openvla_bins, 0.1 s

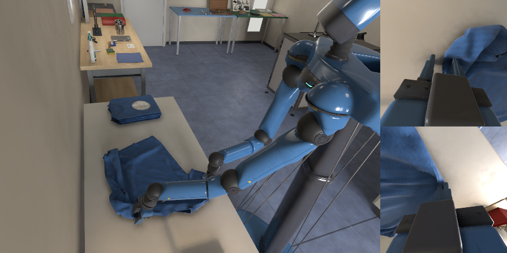R 98 369 1259, -13 93 34, 89 27 -37, 2. L -249 424 1133, -47 68 56, -31 -73 62, 42. Base. Camera 1061, 10 -79 -60

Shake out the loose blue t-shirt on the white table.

128 128 128 128 128 128 2 128 128 128 127 127 128 6 128 128 128
